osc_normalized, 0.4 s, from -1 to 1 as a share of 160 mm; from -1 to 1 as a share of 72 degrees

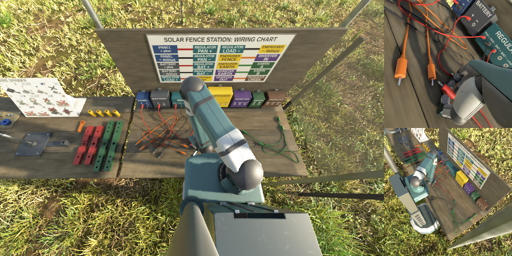R 309 166 -5, 0 1 -100, 86 50 0, 7, tips 18 31 106, 18 63 107, 6 44 74. Base. Head 0 64. Camera 2 173 899, 44 0 -90, 0 -100 0

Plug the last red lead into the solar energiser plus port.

[-0.007, 0.006, 0.001, 0.066, 0.037, -0.108, 0.85, 0.000, 0.000, 0.000, 0.000, 0.000, 0.000, 0.000, 0.000, 0.000, 0.000, 0.000, 0.000, 0.000, 0.000]
